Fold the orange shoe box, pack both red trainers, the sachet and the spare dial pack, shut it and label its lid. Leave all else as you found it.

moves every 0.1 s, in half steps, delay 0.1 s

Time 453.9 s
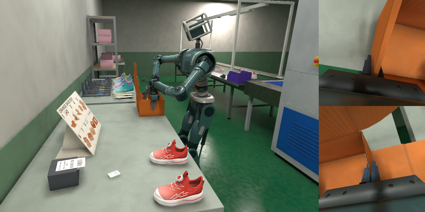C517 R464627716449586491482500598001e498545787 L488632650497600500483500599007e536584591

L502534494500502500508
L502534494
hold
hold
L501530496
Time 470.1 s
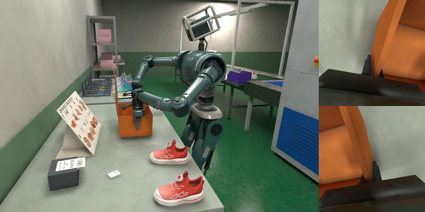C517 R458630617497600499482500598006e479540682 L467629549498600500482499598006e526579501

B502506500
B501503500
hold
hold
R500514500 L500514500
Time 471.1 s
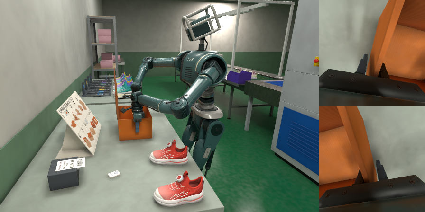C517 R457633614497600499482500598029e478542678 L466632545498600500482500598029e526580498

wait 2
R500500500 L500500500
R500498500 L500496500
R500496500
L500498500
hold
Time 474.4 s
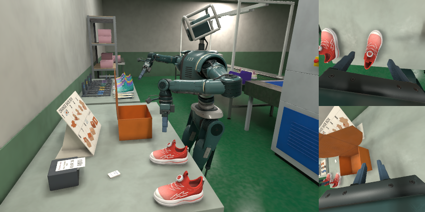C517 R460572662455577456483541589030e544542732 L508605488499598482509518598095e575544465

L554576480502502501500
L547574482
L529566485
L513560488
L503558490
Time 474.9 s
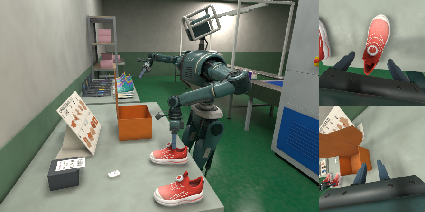C517 R460572662455577456483541589030e544542732 L519625483498599483509517598095e584540466

L499554492
L498532496
hold
L500500500
L500500500500502500460
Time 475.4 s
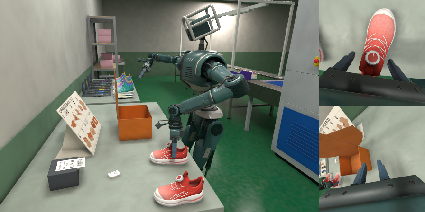C517 R460572662455577456483541589030e544542732 L519634482498599483509517598095e581544466

L500500500500502500460
L500498500500500500460
L500498500500500500460
L500500500500500500460
L500500500500500500460
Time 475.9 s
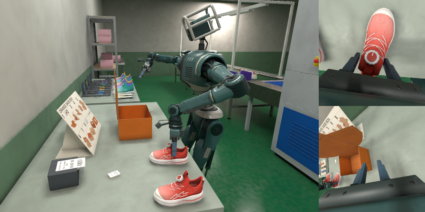C517 R460572662455577456483541589030e544542732 L519634482498599483510517598063e581544466

L500500500500500500490
L500504497498498499490
L500504497498498499490
L500504497500500500490
hold
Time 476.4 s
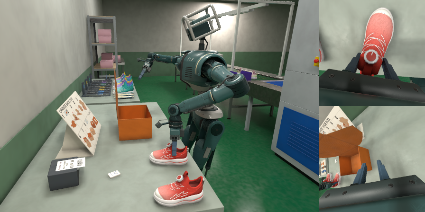C517 R460572662455577456483541589030e544542732 L519633482498599484510516598059e582544466

L500502497497500500500
hold
hold
hold
L500468497
L500432497
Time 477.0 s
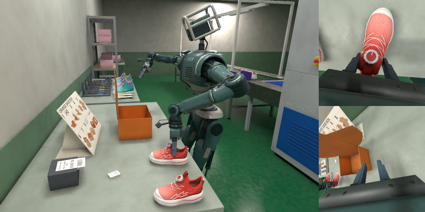C517 R460572662455577456483541589030e544542732 L519633482498599484510516598059e582544466

L500418500
L499416502
L497418500500498500500
L492420506500494500500
L470430527503482500500
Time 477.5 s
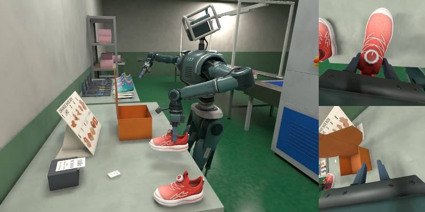C517 R460572662455577456483541589030e544542732 L519612482498599483509517598059e587536466

L444440547504466501500
L424456562503454503500
L416470571503450503500
L417476579503446503500e375560517
L425478586505444504500e378538530
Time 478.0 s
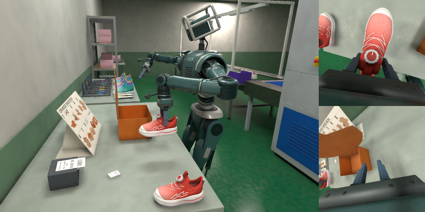C517 R460572662455577456483541590030e544542732 L504597495502599486477514596059e568549466

L437484596503444503500e388516533
L449490606504442501500e396490535
L459494610504442501500e405470538
L470496613503442500500e414464540
L474498614501444498500e415476551
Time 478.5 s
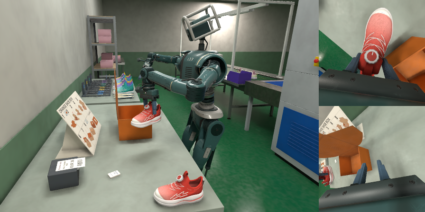C517 R460572662455577456483541590030e544542732 L487594522508599492430511571059e537550476

L472500613501448498500e418480559
L470500613501452498500e421486569
L467498613500454500500e427494574
L462500612498456499500
L462500610500458497500
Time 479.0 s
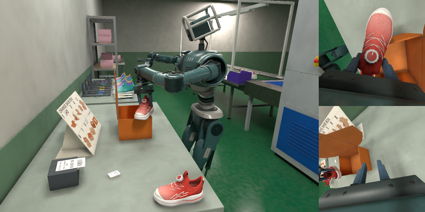C517 R460572662455577456483541590030e544542732 L479593554512599497406513530059e515546493

L461500611500458497500
L459500610500460497500
L461500611500460497500
L464500604498462499500
L477500562500476500500
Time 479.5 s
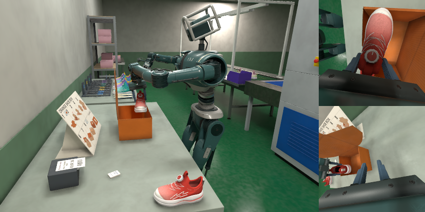C517 R460572662455577456483541590030e544542732 L469593585517599502402517492059e500546520

L490498521
hold
hold
hold
hold
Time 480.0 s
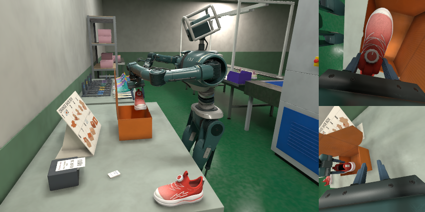C517 R460572662455577456483541589030e544542732 L466593593517599504403517481059e498546528

L501538498
L503576500
L503592500
L503588500
L503588500
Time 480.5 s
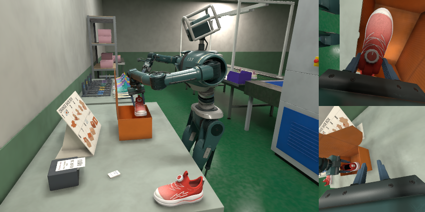C517 R460572662455577456483541589030e544542732 L466606593517598503403517481058e499552528

L502584501
L503574500
L504560501499502502500
L504544501
L504534501500500500512
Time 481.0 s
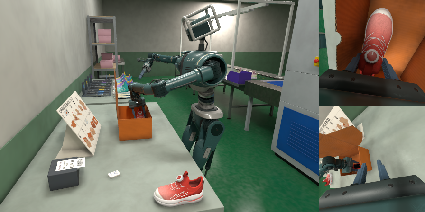C517 R460572662455577456483541589030e544542732 L467628593517599503403517482058e501562531

L504518501
L503506500
hold
hold
L500500500
hold
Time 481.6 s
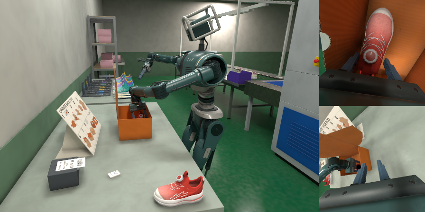C517 R460572662455577456483541589030e544542732 L468633593517599503403517482070e502565531

hold
L496470499
L490440499
L490422499
L494416498
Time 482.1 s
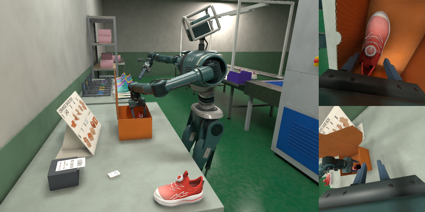C517 R460572662455577456483541589030e544542732 L466624593517599503403517482070e501561530

L497412497
L502416491500502500525
L514448449502512501500
L527482400502524504500
L534500377503530505500
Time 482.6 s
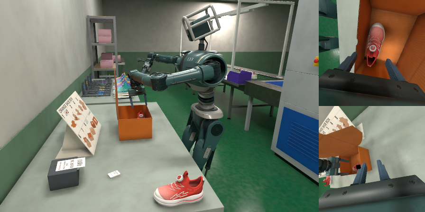C517 R460572662455577456483542589030e544542732 L468605585515599503402516488087e500551523

L535502378505532504500
L537500379505532504500
L535500378503532505500
L535502375503532505500
L535502378505532504500
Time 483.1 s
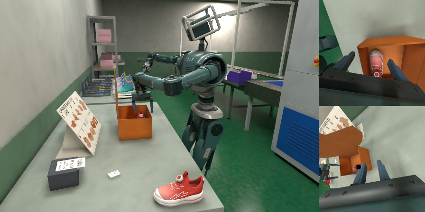C517 R460572662455577456483542589030e544542732 L477605551510599503402509518095e516550493

L535500378505532504500
L534500379503532505500
L534500379503532505500
L535498378503530505500
L536498381503530505500
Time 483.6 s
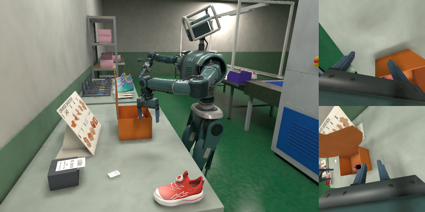C517 R460572662455577456483542589030e544542732 L487605517505600505412502547095e543547472

L536500381503532505500
L535500378505532507500
L534500379505532507500
L534500379503532505500
L536498381503532505500
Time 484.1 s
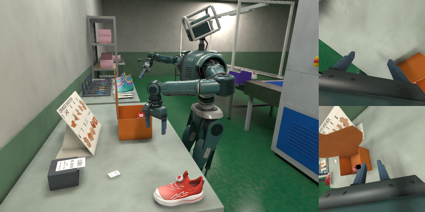C517 R460572662455577456483541589030e544542732 L497605484501600509430495571095e568543466

L536498381503532505500
L536500381503532505500
L534500379503532505500
L534498379505532507500
L536498381505532507500
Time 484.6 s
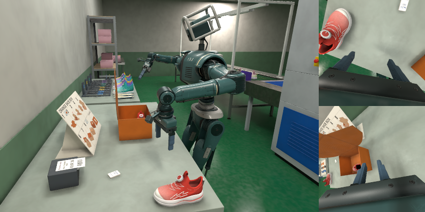C517 R460572662455577456483541589030e544542732 L506604451498599513454488588095e578540465

L535500385503530505500
L530500394502528504500
L525500406502526504500e448508500
L521498426502520504500e446504502
L510498461500512503500
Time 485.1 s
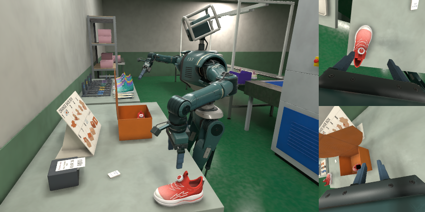C517 R460572662455577456483541589030e544542732 L515604421496598518479482596095e571542465

hold
hold
hold
hold
L521534497498504499500
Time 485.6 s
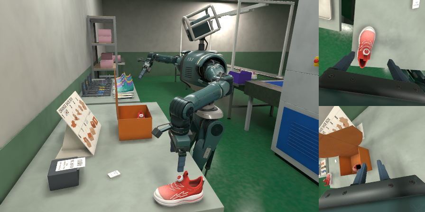C517 R460572662455577456483541589030e544542732 L515604419496598517482482597095e566543466

L542568494498508499500
L546580495500508500500
L537574497500508500500
L521566502
L508558506
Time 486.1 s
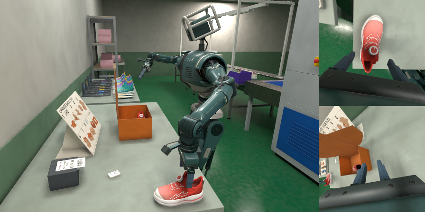C517 R460572662455577456483541589030e544542732 L525622418498599517488483598095e570546466

L501554508
L499552510
L500532506
L499510502
hold
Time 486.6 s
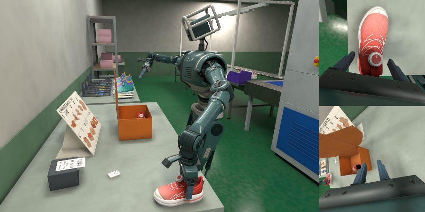C517 R460572662455577456483541589030e544542732 L525634420498599517488483598095e567551467

L500500500500500500460
L500500500500500500460
L500500500500500500460
L500498500500500500460
L500498500500500500460
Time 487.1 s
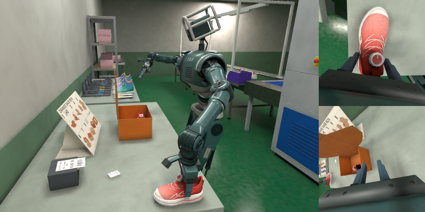C517 R460572662455577456483541589030e544542732 L525634420498599517488483598069e567551467

L500500500500500500460
L500502500500502500490
L500502500500502500490
L500502500500500500490
hold
hold
